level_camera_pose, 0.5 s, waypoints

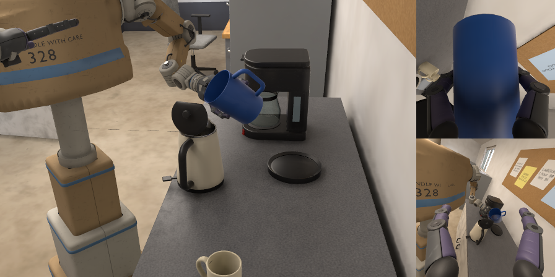R -349 210 910, 43 7 90, 84 -38 -38, 126, tips 0 -74 146, 0 74 147. L 62 504 1218, 70 8 -71, 53 -73 44, 100, tips 0 59 146, 0 -58 147. Camera 784, -2 46 89, 100 4 0
R413553477543507590584462462126t500500500i500500500 L515626554570508429553427544100t500500500i500500500

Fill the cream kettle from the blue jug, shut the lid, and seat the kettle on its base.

L513628560571506430549425543086t500470500i500548493
